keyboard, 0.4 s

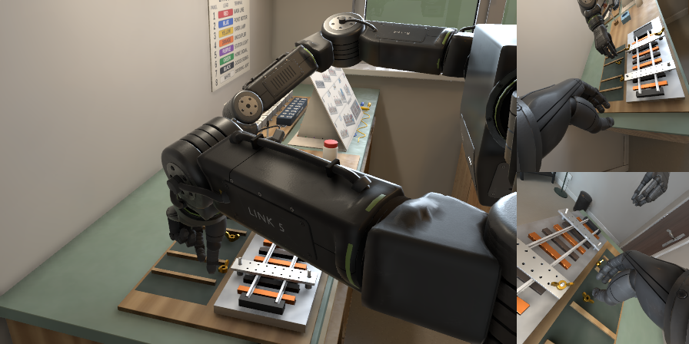R -41 432 781, 1 100 0, -23 1 -97, 15, tips 13 27 103, 20 55 105, 5 56 104, -8 34 55, -18 33 50. L -64 342 489, 0 100 -1, 31 -1 -95, 16, tips 13 -25 105, 20 -53 105, 5 -53 105, -9 -34 55, -18 -33 50. Base. Camera 514, 0 41 91, 100 0 0

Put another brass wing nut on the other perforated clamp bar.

R> a6 f23 w3 e4 z6 thumb -1 -6 3 index 0 3 1 middle 0 0 1
